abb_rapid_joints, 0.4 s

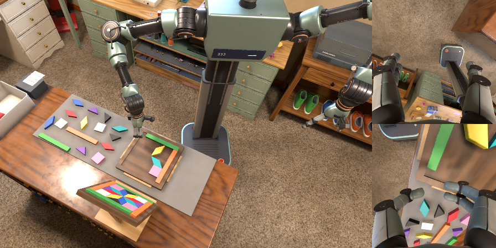R joints -35 72 113 60 -65 27, 307 -450 986, 0 0 -100, 100 -3 0, 35, tips 0 -26 130, 12 26 131, -12 26 131. L joints -23 136 122 -61 47 -59, 411 361 1227, 0 0 -100, 0 -100 0, 126, tips 0 75 145, 12 -74 147, -12 -74 147. Torso joints 916. Base. Camera 962 -280 2084, -54 5 -84, 1 100 6
T_ROB_R: MoveAbsJ [-34.8,72.4,113.4,59.9,-64.8,26.6], vmax, fine, tool0;
T_ROB_R: g_MoveTo 34.9;
T_ROB_R: Set_thumb [0.0,-26.3,129.7];
T_ROB_R: Set_index [11.5,25.6,130.9];
T_ROB_R: Set_middle [-11.5,25.7,131.1];
T_ROB_L: MoveAbsJ [-22.7,135.8,122.3,-61.2,47.1,-59.5], vmax, fine, tool0;
T_ROB_L: g_MoveTo 126.1;
T_ROB_L: Set_thumb [0.0,75.1,145.4];
T_ROB_L: Set_index [11.5,-74.1,146.5];
T_ROB_L: Set_middle [-11.5,-74.1,146.5];
Set_torso [916.1];
Set_base [0.0,0.0,0.0];

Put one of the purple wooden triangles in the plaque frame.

T_ROB_R: MoveAbsJ [-33.3,70.7,113.0,59.3,-66.6,25.5], vmax, fine, tool0;
T_ROB_R: g_MoveTo 35.0;
T_ROB_R: Set_thumb [0.0,-26.0,129.7];
T_ROB_R: Set_index [11.5,25.2,130.8];
T_ROB_R: Set_middle [-11.5,25.2,131.0];
T_ROB_L: MoveAbsJ [-23.7,136.8,121.3,-59.9,46.4,-60.6], vmax, fine, tool0;
Set_base [-33.0,6.3,-9.7];
